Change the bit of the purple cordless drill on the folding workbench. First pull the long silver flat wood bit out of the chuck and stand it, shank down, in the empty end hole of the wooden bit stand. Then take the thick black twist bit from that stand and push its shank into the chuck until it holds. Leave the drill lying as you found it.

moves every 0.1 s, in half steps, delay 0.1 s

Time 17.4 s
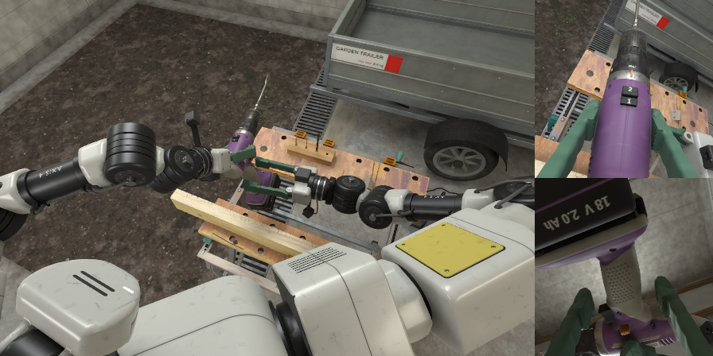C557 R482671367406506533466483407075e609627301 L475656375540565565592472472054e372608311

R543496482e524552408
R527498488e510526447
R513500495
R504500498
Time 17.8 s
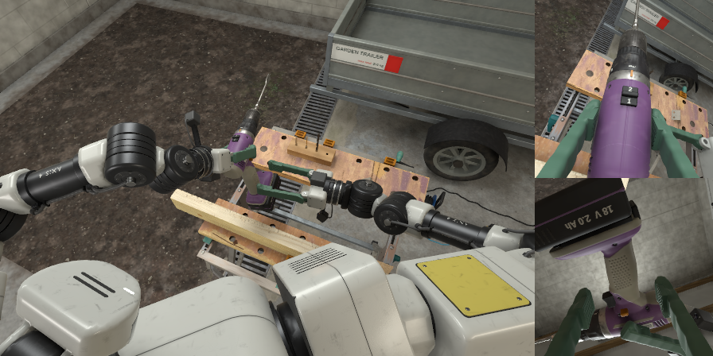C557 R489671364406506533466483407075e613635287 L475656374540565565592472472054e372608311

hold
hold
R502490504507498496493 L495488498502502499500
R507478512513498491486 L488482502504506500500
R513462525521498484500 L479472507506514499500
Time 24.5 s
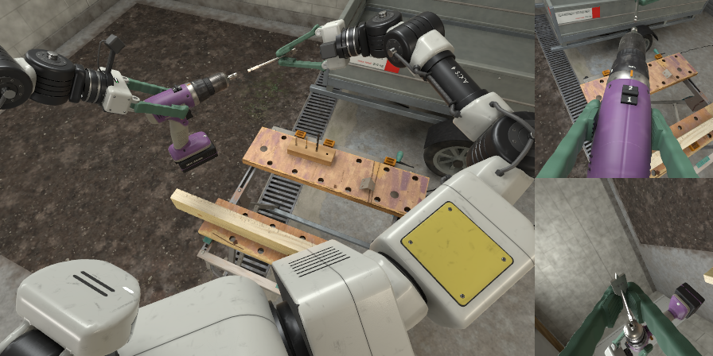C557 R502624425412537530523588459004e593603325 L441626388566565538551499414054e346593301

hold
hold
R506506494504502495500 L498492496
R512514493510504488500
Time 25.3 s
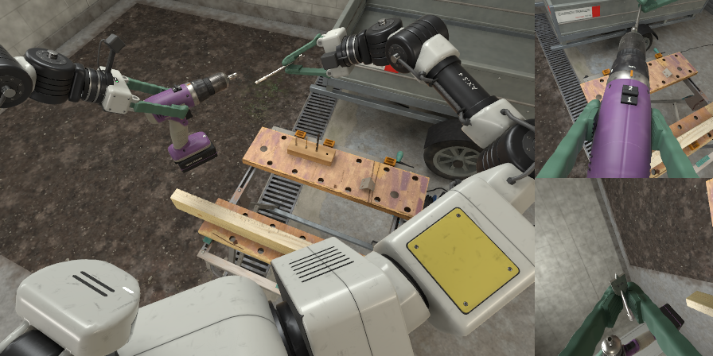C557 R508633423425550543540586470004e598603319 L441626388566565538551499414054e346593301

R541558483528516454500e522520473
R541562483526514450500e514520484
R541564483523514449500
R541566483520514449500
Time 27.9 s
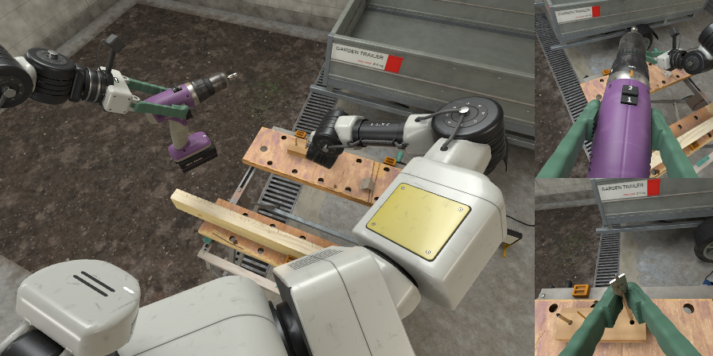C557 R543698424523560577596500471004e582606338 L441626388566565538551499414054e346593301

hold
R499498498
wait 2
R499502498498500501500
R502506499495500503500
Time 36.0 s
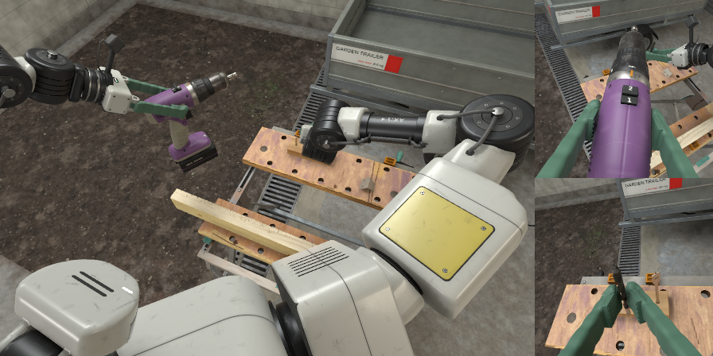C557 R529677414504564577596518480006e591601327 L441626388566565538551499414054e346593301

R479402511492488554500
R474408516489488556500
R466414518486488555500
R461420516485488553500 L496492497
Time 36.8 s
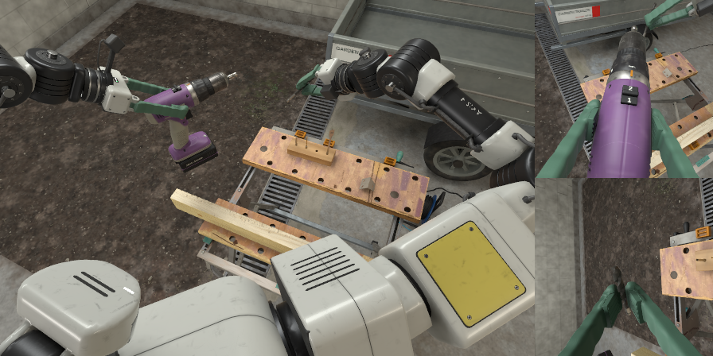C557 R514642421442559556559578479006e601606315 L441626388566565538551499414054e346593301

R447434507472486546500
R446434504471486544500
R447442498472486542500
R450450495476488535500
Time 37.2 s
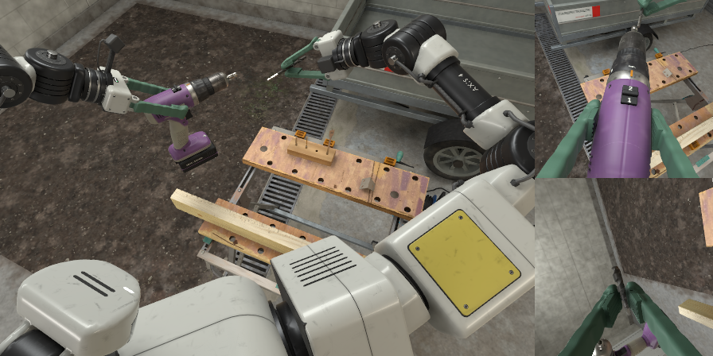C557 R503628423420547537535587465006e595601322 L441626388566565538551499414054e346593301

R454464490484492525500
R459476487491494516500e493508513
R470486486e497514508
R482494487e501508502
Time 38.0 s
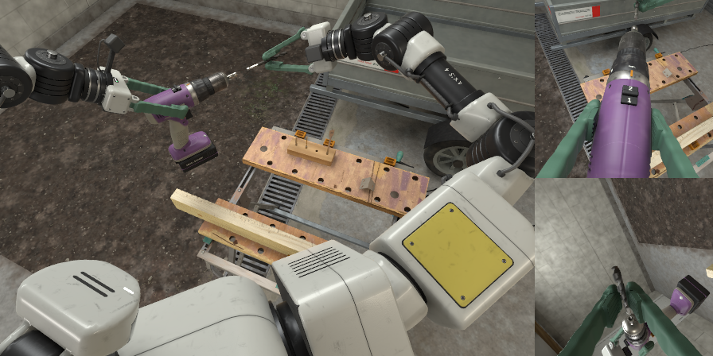C557 R493623420412538529524587458006e593603325 L441626388566565538551499414054e346593301

R500498496
R497498495501496502500
R492498493501492502500
R489498492499490503500
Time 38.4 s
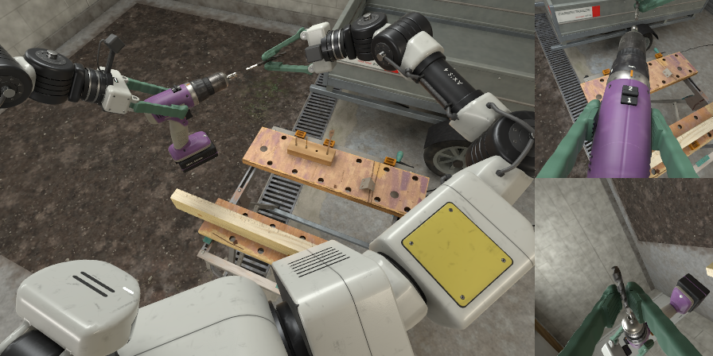C557 R492623419411538526525588459006e592602326 L441626388566565538551499414054e346593301

R489498492499490503500
R489498492499490503500
R489498492497490504500
R488498495497488506500
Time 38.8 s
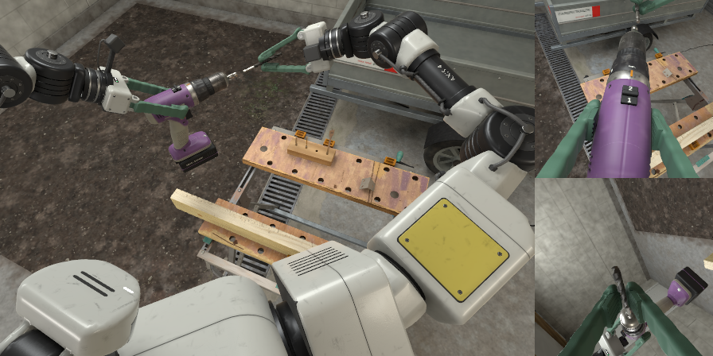C557 R490623418409536519526588460006e590602328 L441626388566565538551499414054e346593301

R488500499497486506500
R488504499497486506500
R490502498497488506500
R490502498497488506500
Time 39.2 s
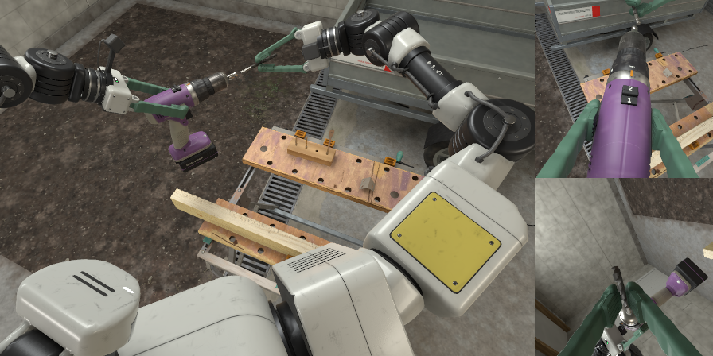C557 R487623419406532509526588460006e586602333 L441626388566565538551499414054e346593301

R491502500497488506500
R491502500498490505500
R491502500
R490502498
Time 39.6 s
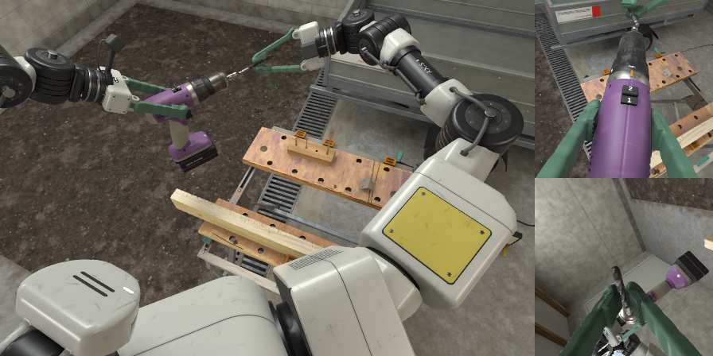C557 R485624419404529502526588460006e582603336 L441626388566565538551499414054e346593301

R489500497
R491500496500502500500
R497498495503508496500
R503496494505514493500
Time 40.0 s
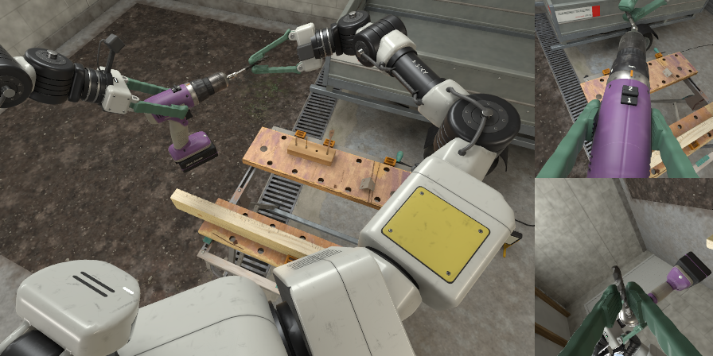C557 R483625419405530504526588460006e583603336 L441626388566565538551499414054e346593301

R506492490505516493500
R505492488505516493500 L500490496
R505494488504516491500
R504494491504514491500
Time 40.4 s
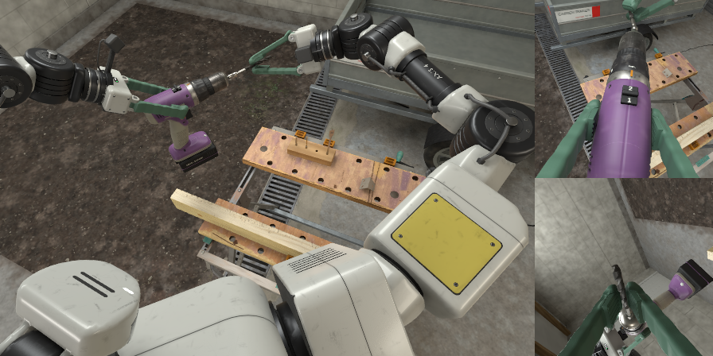C557 R484624417408535517526588460006e589602330 L441626388566565538551499414054e346593301

R504494491505514493500
R501494488503514494500
R501494488503514494500
R499494489502508495500
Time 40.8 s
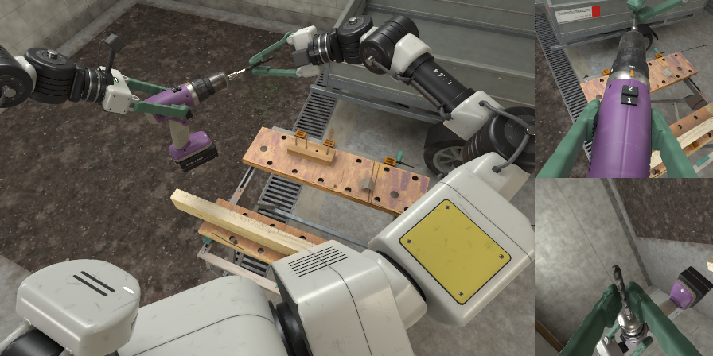C557 R485623416412539528526588460006e592602326 L441626388566565538551499414054e346593301

R495496491
R492498493502500499500
hold
R498498496
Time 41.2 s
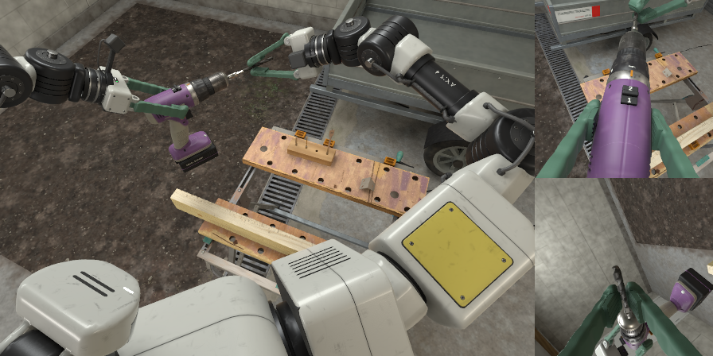C557 R484623415413540529527588460006e593601325 L441626388566565538551499414054e346593301

hold
hold
R497498495
R494498492
R488498490
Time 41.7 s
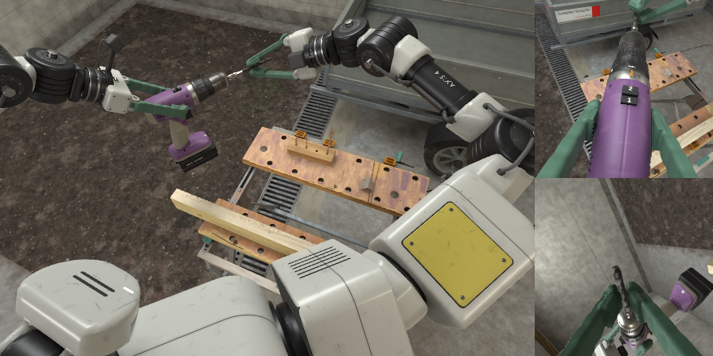C557 R483623414413540529527588460006e593601325 L441626388566565538551499414054e346593301

R485498490
R481498485
R477498483
R477498483
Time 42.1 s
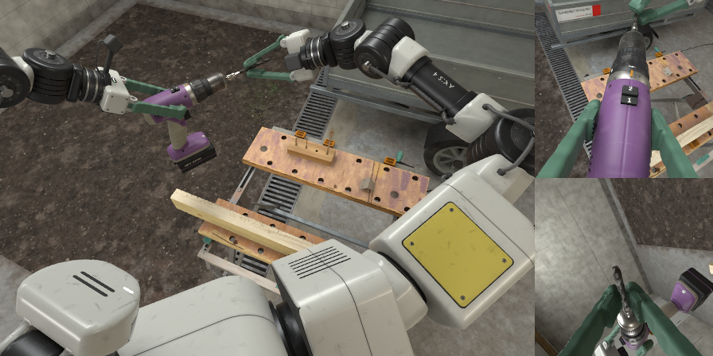C557 R481623413414540531526588460007e593601325 L440626388566565538551499414054e345593301

R480498483
R484498486
hold
hold
R486498487
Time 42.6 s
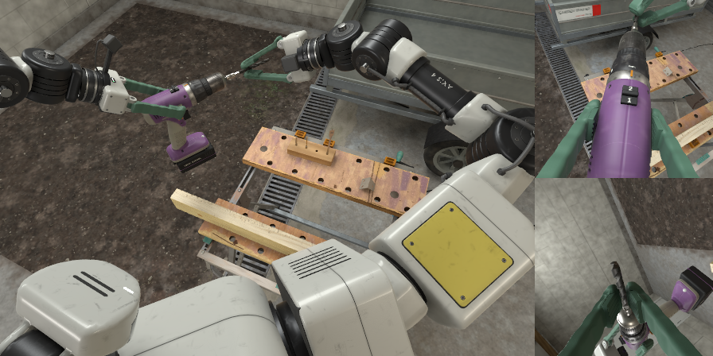C557 R480623413414540531526588460006e592601325 L440626388566565538551499414054e345593301

R484498486
R484498486
R482498487
hold
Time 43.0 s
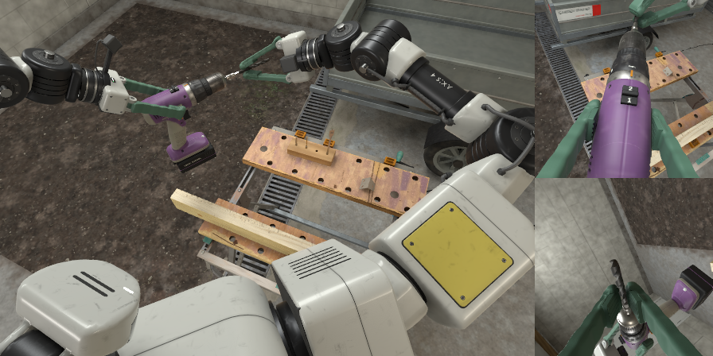C557 R479623412414540531526588460007e592601325 L440626388566565538551499414054e345593301

hold
hold
R486500487
R484500486
R484500486
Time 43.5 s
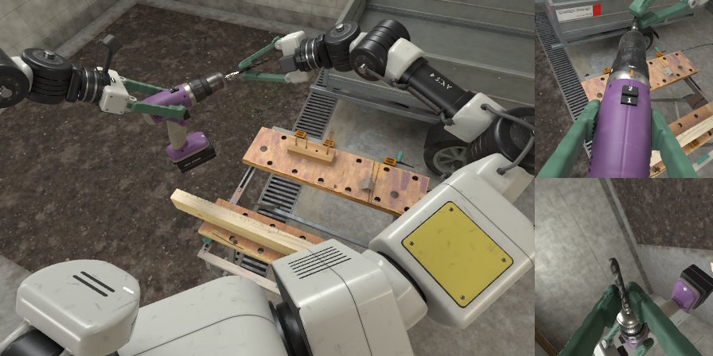C557 R479623412414540531526588460007e592601325 L440626388565566538551499414054e345593301

R484498486
hold
hold
R487500489
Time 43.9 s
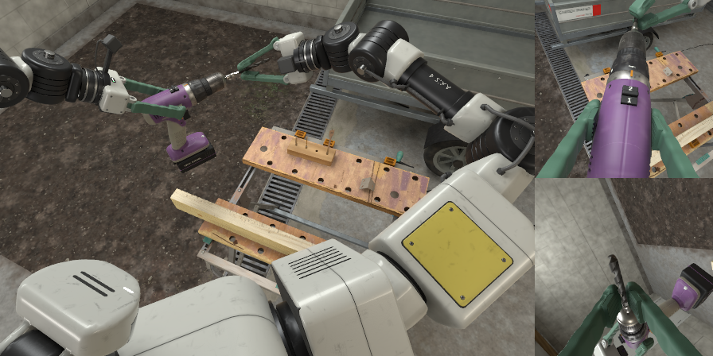C557 R478623411414540531526588460006e592601325 L440626388565565538551499414054e345593301

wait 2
R485500488
R484500486
R481498485
R481498485
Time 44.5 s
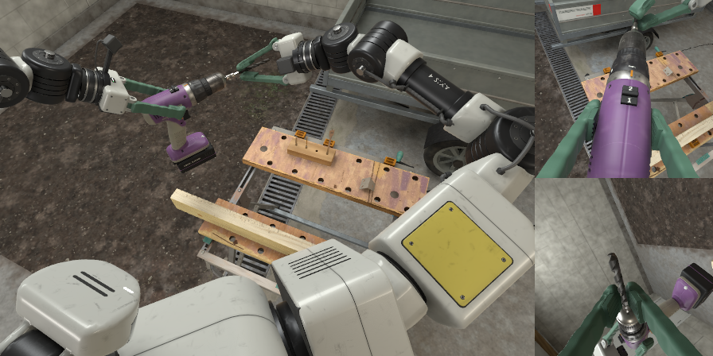C557 R477623411414540531526588460007e592601326 L440626388565566538551499414054e345593301

hold
hold
hold
R493500490
R497500495
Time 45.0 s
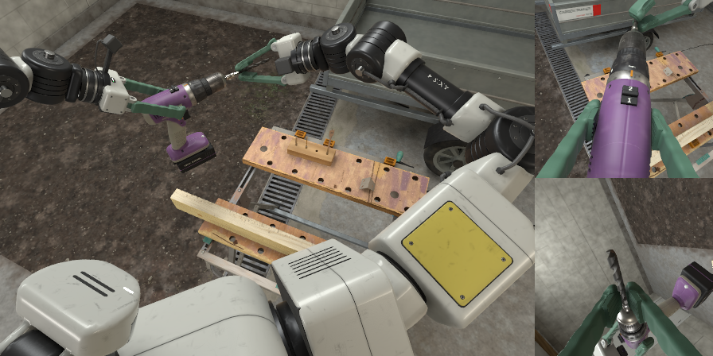C557 R477623410413540530526588460006e592601326 L440626388565566538551499414054e345593301

R504498498
R508498503
R511500503
R509500504
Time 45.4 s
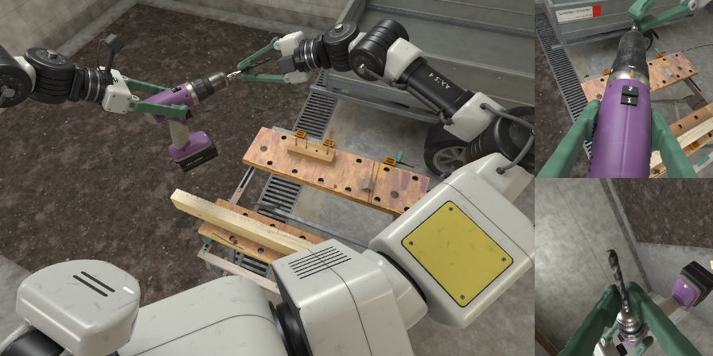C557 R479623411413540529527588460006e592601326 L441626388566565538551499414054e346593301

hold
R502498499
hold
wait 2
L500490496501502497500
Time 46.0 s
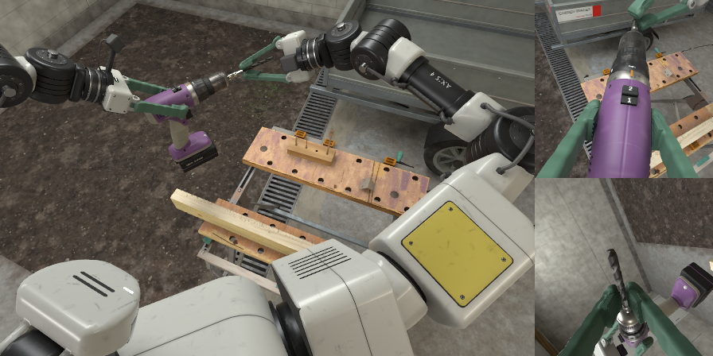C557 R479623412413540529527588460006e592601326 L441626388565565538551499414054e346593301

R497500495
R494500494
R492498493 L498492496
R492498493
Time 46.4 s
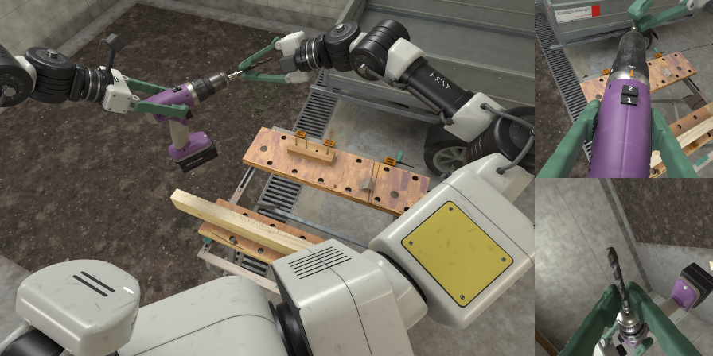C557 R478623411413540529527588460006e592601326 L441626388566565538551499414054e346593301

R494498494500500500522
hold
hold
L501492497502500499500
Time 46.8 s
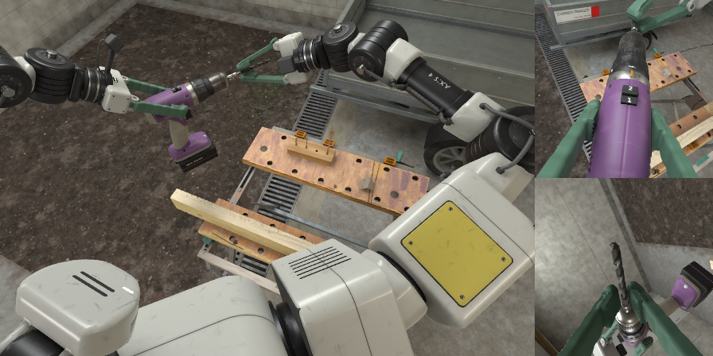C557 R478623411413540529527588460021e592600326 L441626388566565537550498414054e346593301

hold
L498490496
R502498499500502500500
R509498504502506499500
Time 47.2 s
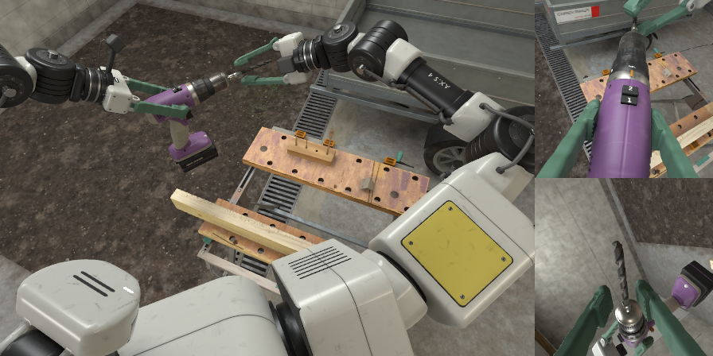C557 R478623411413540530527588460028e592600326 L441626388566565538550499414054e346593301

R522498511503512496500
R539498522506524490500
R551498532510536485500
R555498536513544482500
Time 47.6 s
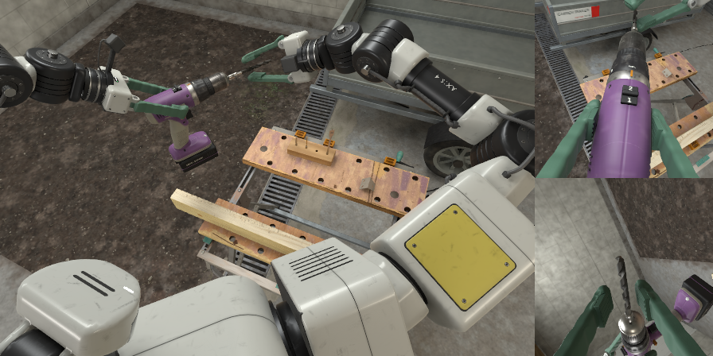C557 R485623416422543546525588459028e595600322 L441626388566565538550499414054e346593301

R555500536513548477500e503492494
R555500536513550477500
R552500534513546477500
R540498524511536483500
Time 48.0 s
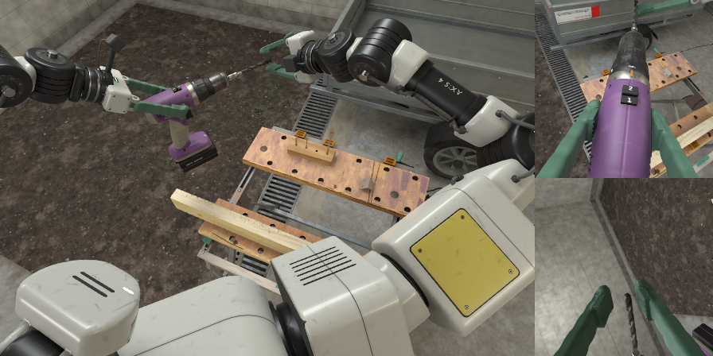C557 R497623424450548572525588459028e594597322 L441626388566565538550499414054e346593301

R528498515508524489500
R514498504503512494500
R504498500
hold
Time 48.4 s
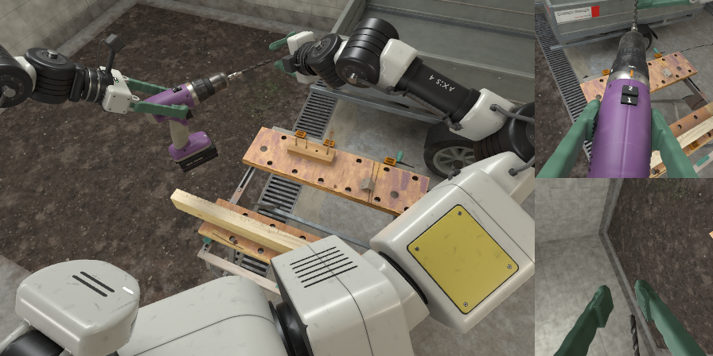C557 R501623427461547579525588460028e592595323 L441626388566565538550499414054e346593301

hold
R499498498500502500471
hold
hold
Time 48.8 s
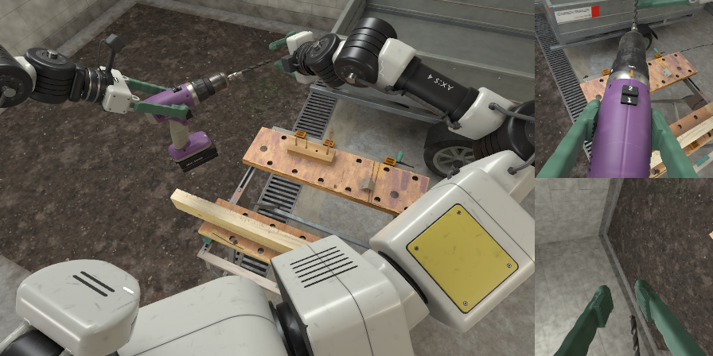C557 R500623427462547579525588459028e592594324 L441626388566565538550499414054e346593301

hold
hold
hold
hold
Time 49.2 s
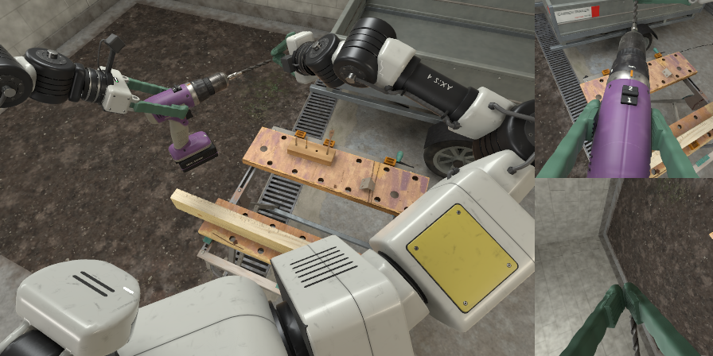C557 R500623427462548579525588459000e592594324 L441626388566565538550499414054e346593301

R499502494
R500506491
R497506490
R494502492
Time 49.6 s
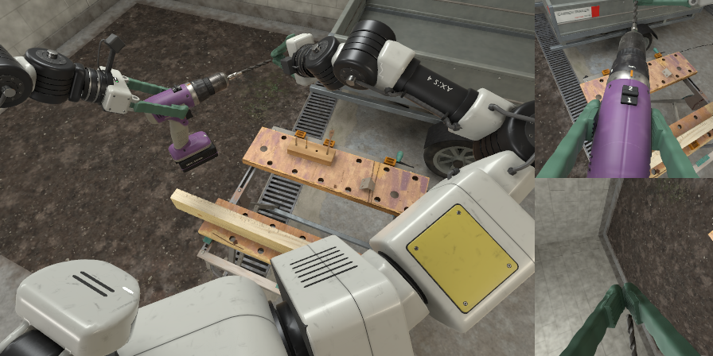C557 R500624426462547579525588459000e592595323 L441626388566565538550499414054e346593301

R491498491
R491498491
R491496491
R488494490
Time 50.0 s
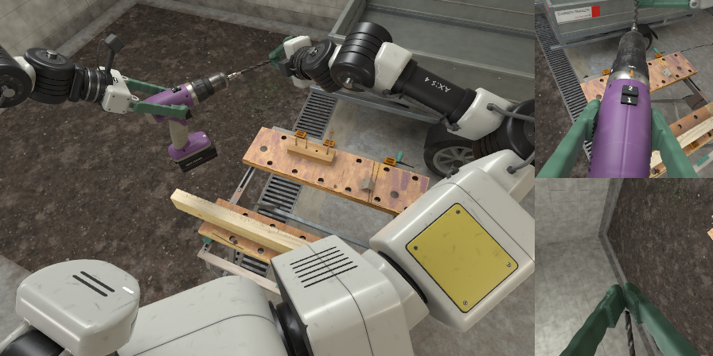C557 R499624425462548579525588459000e592594324 L441626388566565538551499414054e346593301

R487492489
R487490489
R485490488
R482492487
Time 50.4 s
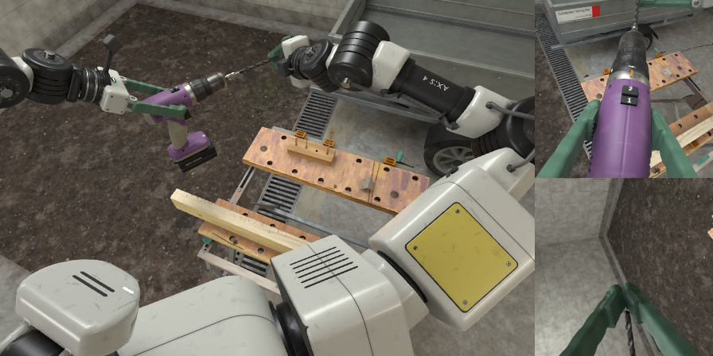C557 R498623424463548580525588459000e591593324 L440626388566565538551499414054e345593301

R478496484
R478496484
R478496484
hold
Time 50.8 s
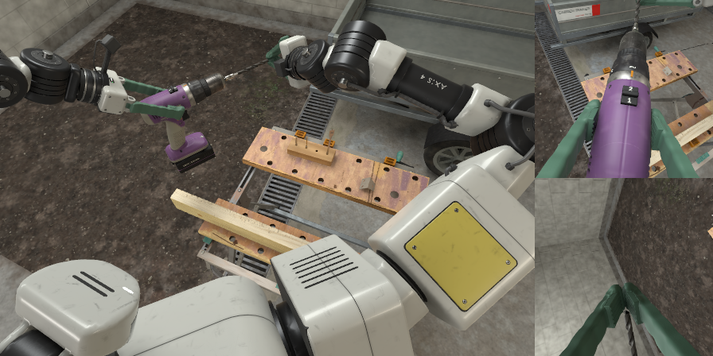C557 R497623424464547580524588459000e590592325 L439626388566565537551499414054e345593300

hold
hold
R488496490
R492496493
R502498499
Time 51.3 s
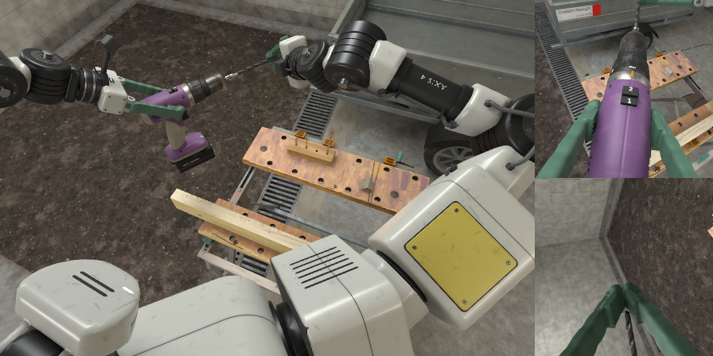C557 R497623424463548580525588459000e590592324 L439626388566565538551499414054e345593301

R510498502
R512498505
R512498505500498500524
hold
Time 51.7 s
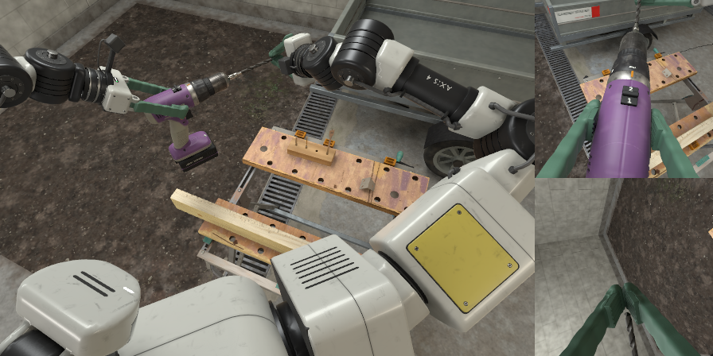C557 R500623425461548579525588459000e592594323 L441626388566565538550499414054e346593301

hold
hold
hold
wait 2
R494498492499494503500
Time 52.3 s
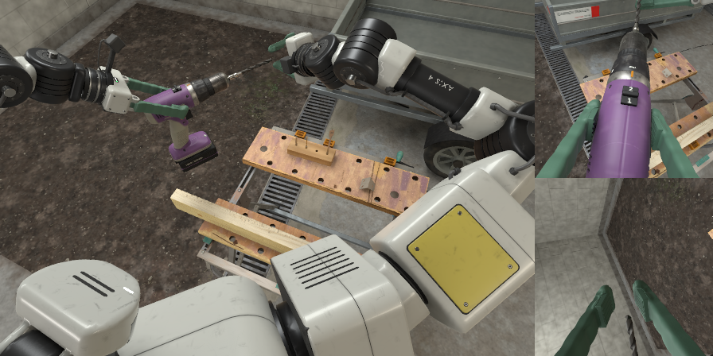C557 R500623425461548579525588459024e592594323 L441626388566565538550499414054e346593301

R484498486497488506500
R471496479492478511500
R464496474491470514500
R467496477493474513500
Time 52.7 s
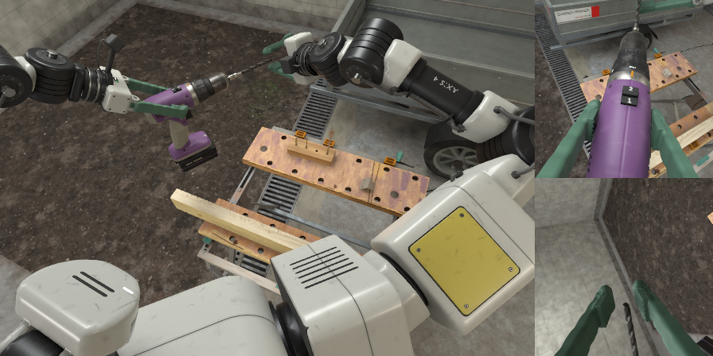C557 R494623422447548570525588459024e594597322 L441626388566565538550499414054e346593301

R477496483496482509500
R488496490498490505500
hold
R501498497500498500500
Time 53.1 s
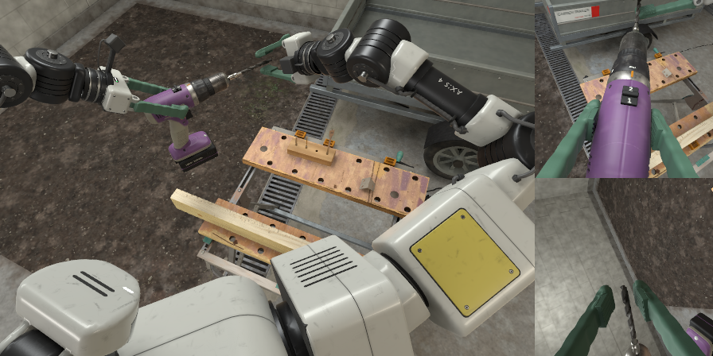C557 R491623420439547564525588459024e595598321 L441626388566565538550499414054e346593301

R501498497500500500476
R501498497500500500500
hold
hold
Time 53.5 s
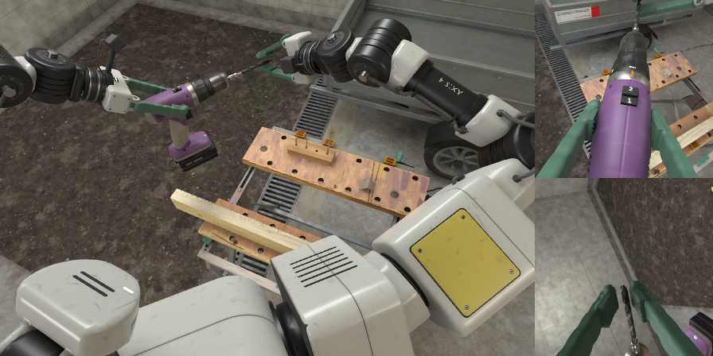C557 R491623420439547563525588459009e595598321 L441626388566565538550499414054e346593301

hold
hold
hold
R501498497
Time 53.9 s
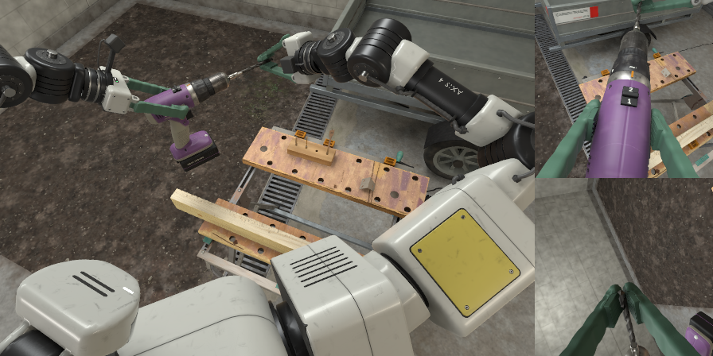C557 R491623420439547563525588459000e595598321 L441626388567565537549499413054e346593301

R504498498
R506498499
R507498501
R508498503
R507498501
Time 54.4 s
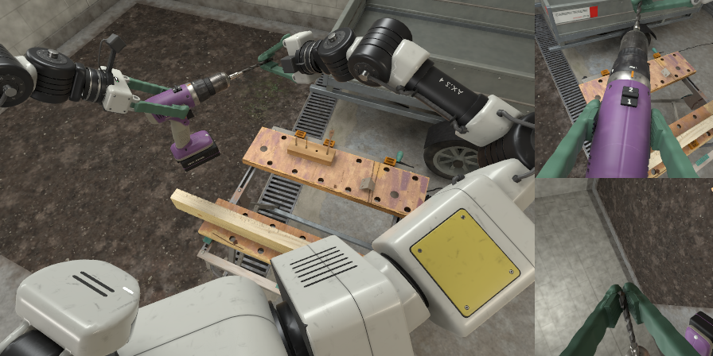C557 R492623420439547563525588459000e595598321 L442626388567565537549499413054e346593301

hold
hold
R503498496
hold
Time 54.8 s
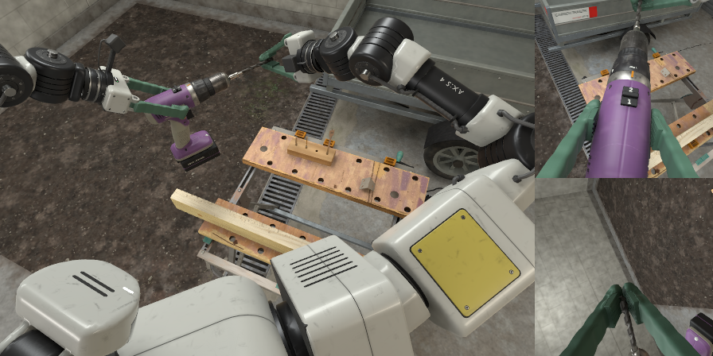C557 R492623420439547564525588459000e595598321 L442626388567565537549499413054e346593301

R503498496500500500518
hold
hold
hold
R498498496500498500500
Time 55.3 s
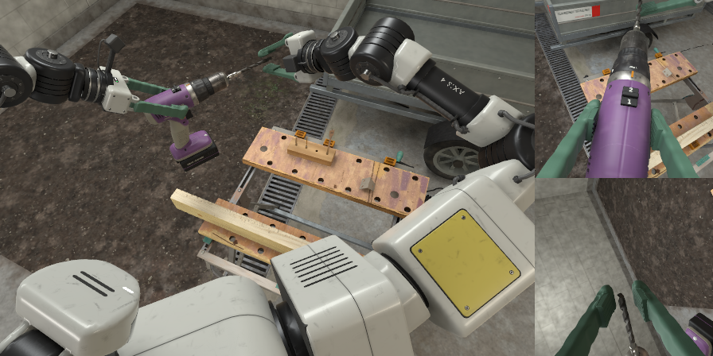C557 R493623420439547563525588459024e595598321 L441626388566565538551499414054e346593301

R495496491497492504500
R490496485495484507500
R483494477493470513500
R480492470491462518500
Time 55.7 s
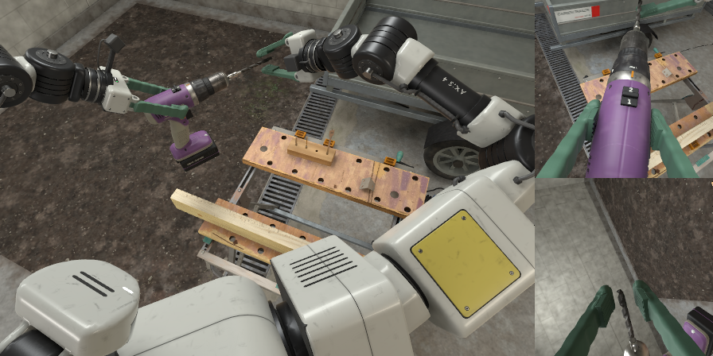C557 R491622418432547556526587459024e596600321 L441626388566565538550499414054e346593301

R484494474492466515500e501520506
R490494481495476512500
R493496488497488506500
hold
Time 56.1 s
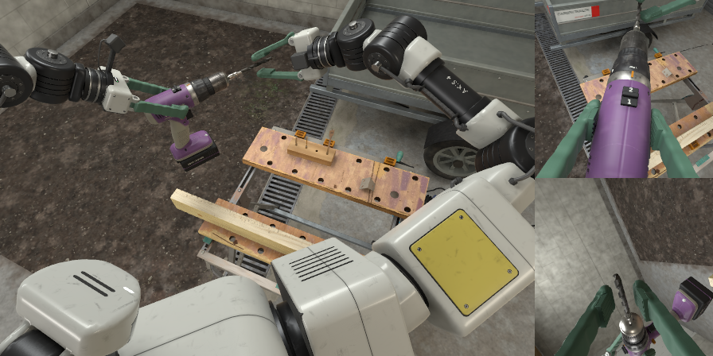C557 R488621414417542538526588460024e596602322 L441626388566565538550499414054e346593301

hold
hold
hold
hold
hold
